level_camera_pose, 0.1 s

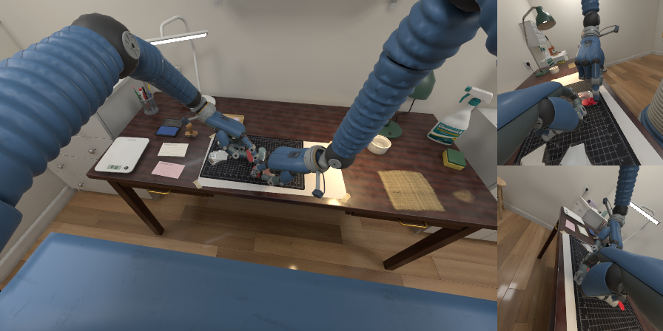R 119 683 488, -2 99 13, -83 -9 55, 0, tips 56 124 151, 50 175 193, 9 64 103, -19 60 95. L -63 681 617, 8 96 -27, -100 9 1, 0, tips 56 -124 151, 50 -175 193, 9 -65 103, -18 -60 95. Camera 704, 0 76 65, 100 0 0
R530671372498599513417491555000t500500500i500500500m500500500r500500500 L484670404508596473400509501000t500500500i500500500m500500500r500500500

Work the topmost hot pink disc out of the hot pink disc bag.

L483667396508596472400509501000i500499500
